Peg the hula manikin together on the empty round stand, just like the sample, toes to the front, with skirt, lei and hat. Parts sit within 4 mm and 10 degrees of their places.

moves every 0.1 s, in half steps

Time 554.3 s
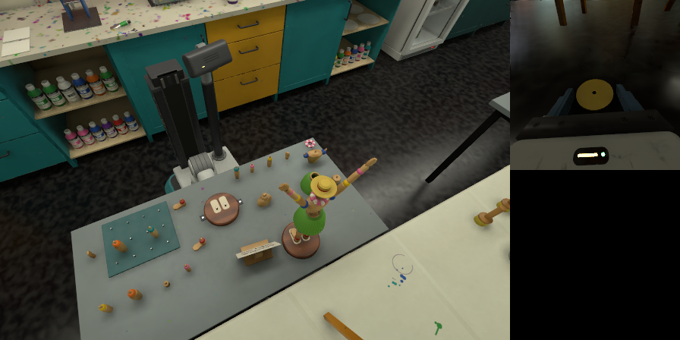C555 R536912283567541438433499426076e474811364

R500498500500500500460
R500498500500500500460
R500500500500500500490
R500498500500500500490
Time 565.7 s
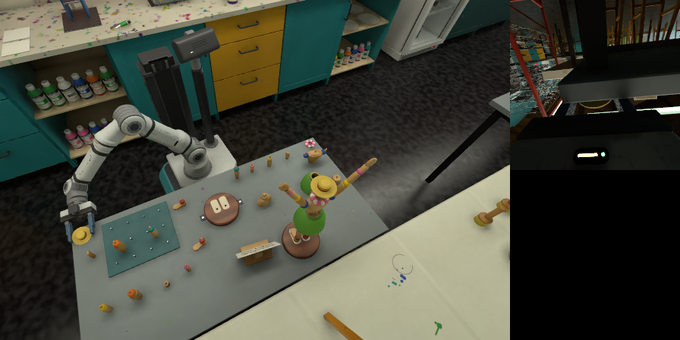C555 R342733336545502411589500545063e377682437

hold
hold
hold
hold
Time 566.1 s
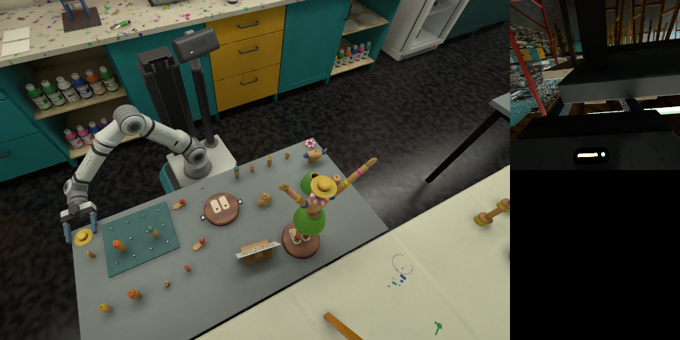C555 R342733336545502411589500545079e377682437

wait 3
R498496504
R494490512
R487482528
R478474543
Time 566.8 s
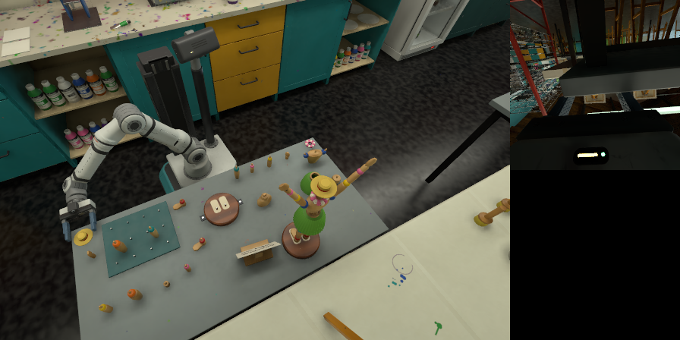C555 R340731339545502411589500545079e377681439

R471466553
R470464556
R478468543
R487476525
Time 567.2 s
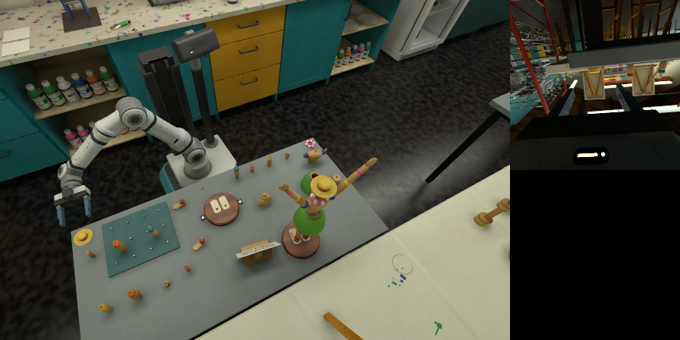C555 R335724350545502411589500545079e378679445

R493488511
hold
hold
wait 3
R500496500
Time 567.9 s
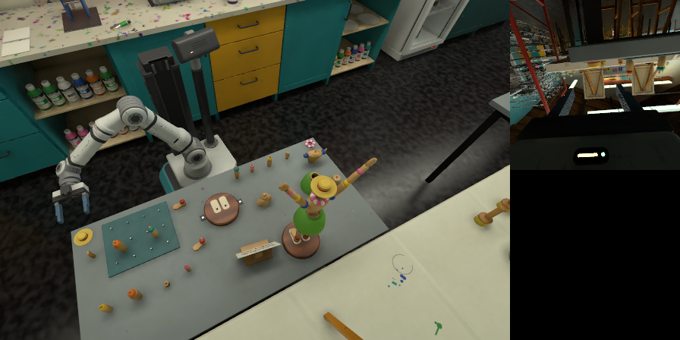C555 R334723352545502411589500545079e378679446

R500490500e500490500
R500484500e499482498
R500478500e499476498
R500472500e500472500
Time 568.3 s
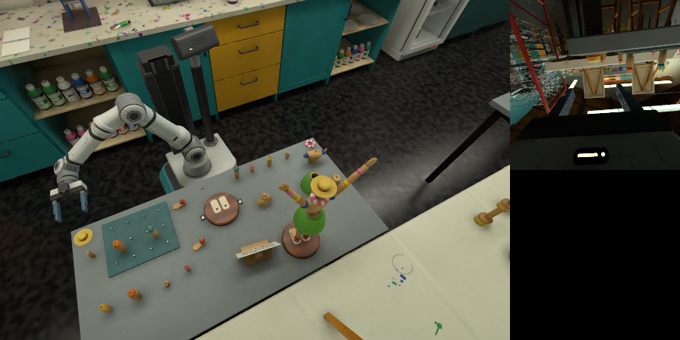C555 R334719352545502411589500545079e378675446

R501466502e500466500
R500460500e500460500
R500454500e500458500
R500448500e504456502
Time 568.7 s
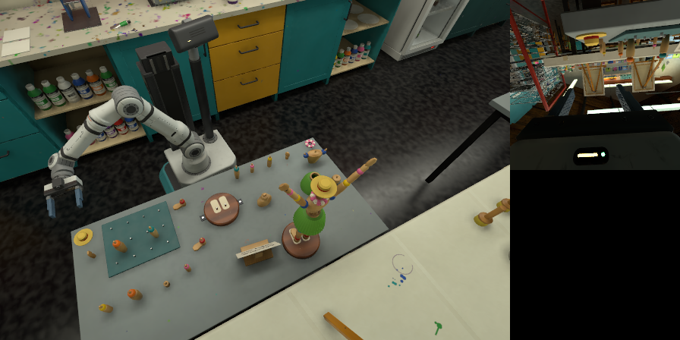C555 R334709352545502411589500545079e378667446

R500452500e503458500
R500456500e500458500
R500460500e499458498
R500456500e500458500
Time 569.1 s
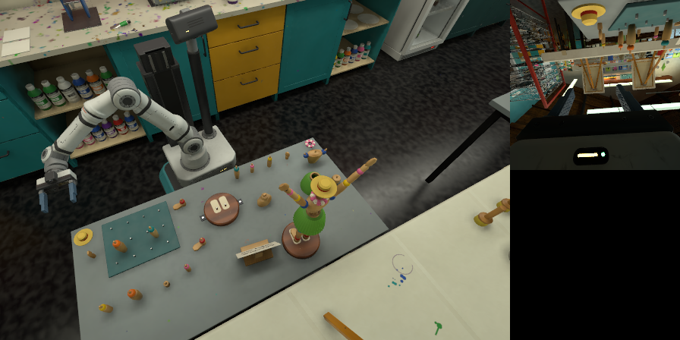C555 R334700352545502411589500545079e379658446

R500456500e500458500
R500456500e500458500
R500460500e499458498
R500460500e499458498
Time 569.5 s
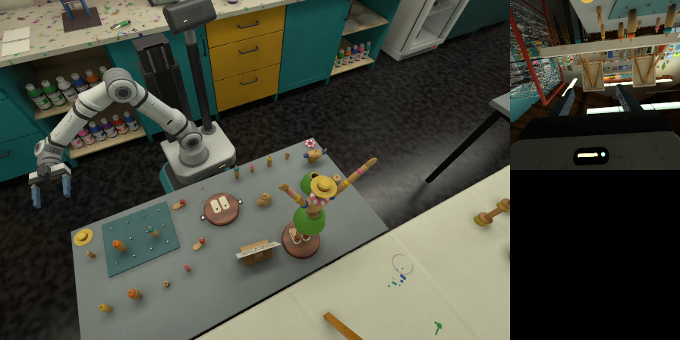C555 R334690352545502411589500545079e379648446

R500458500e500458500
R500458500e500458500
R500456500e500458500
R502458499e500458500
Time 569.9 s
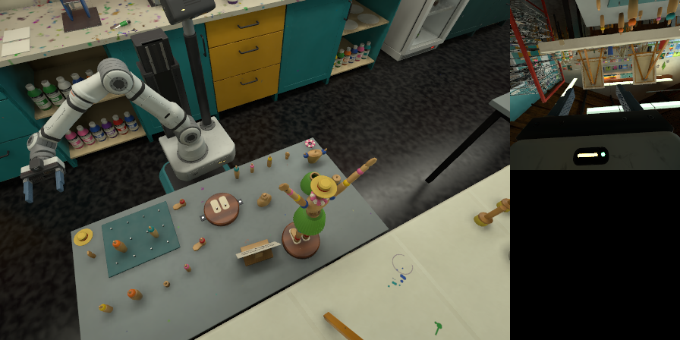C555 R334681352545502411589500545079e379639446

R503460500e500458500
R500458500e500458500
R498456501e500458500
R500458500e499458498
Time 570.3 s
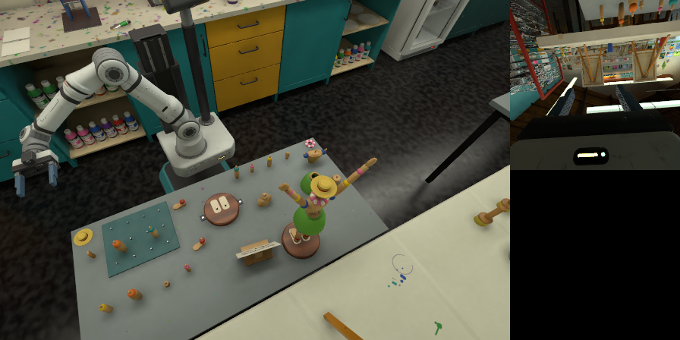C555 R334671352545502411589500545079e379630446

R500458500e500458500
R500458500e500460500
R500460500e500460500
R500460500e499460498
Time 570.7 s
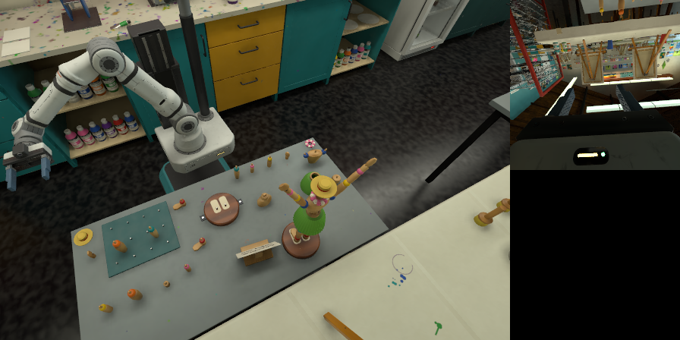C555 R334663352545502411589500545079e379621446

R500458500e500458500
R500458500e500458500
R500458500e500458500
R500458500e500458500
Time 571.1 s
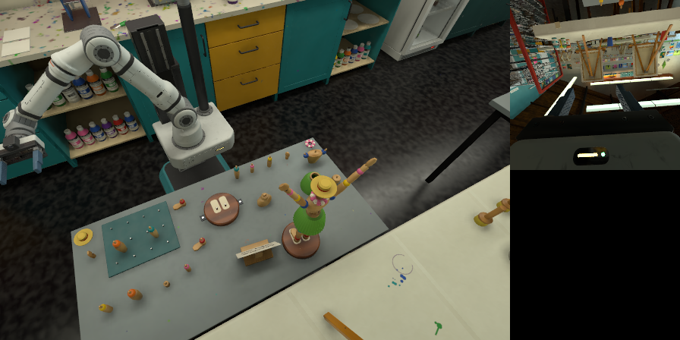C555 R334655352545502411589500545079e379612446

R500460500e499458498
R500456500e500458500
R500456500e500458500
R501458502e500458500
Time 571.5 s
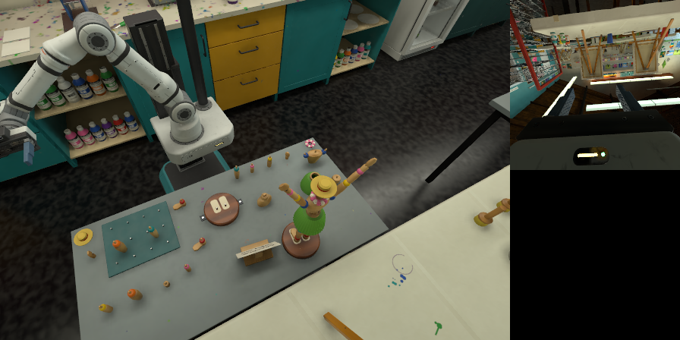C555 R334645352545502411589500545079e379603446

R500460500e499458498
R500456500e500458500
R502456499e500458500
R502458499e500458500
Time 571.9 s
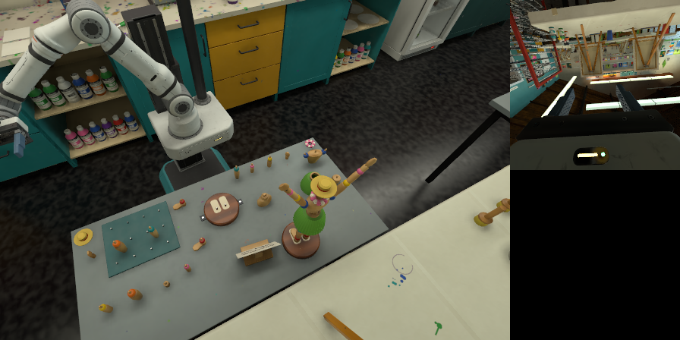C555 R334635352545502411589500545079e379593446

R500460500e499460498
R500460500e500460500
R500462500e499460498
R500466500e496460498
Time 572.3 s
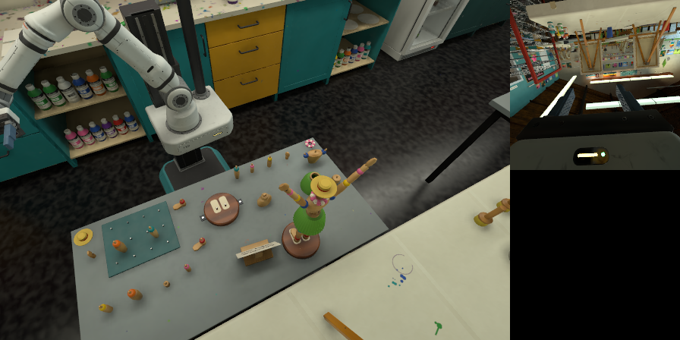C555 R334627352545502411589500545079e379585446

R500472500e495464497
R500480500e496476498
R500486500e499488498
Re500496500
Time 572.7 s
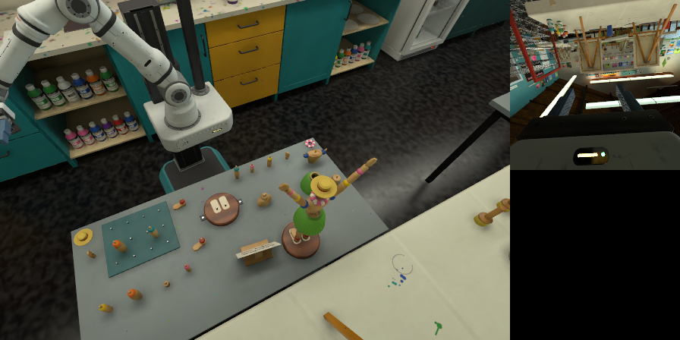C555 R334623352545502411589500545079e378579446

hold
hold
B502500500
B511500500
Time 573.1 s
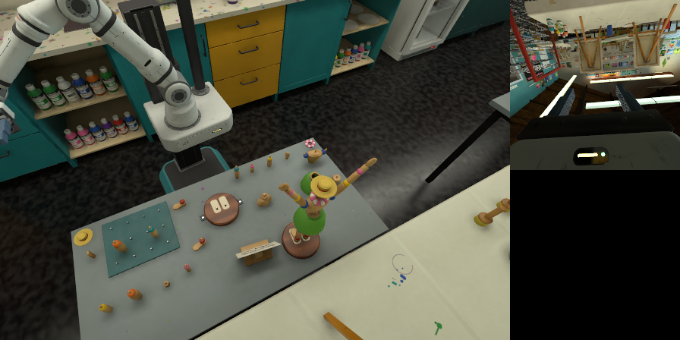C555 R334623352545502411589500545079e378579446

B522500500
B528500500
B526500500
B517500500
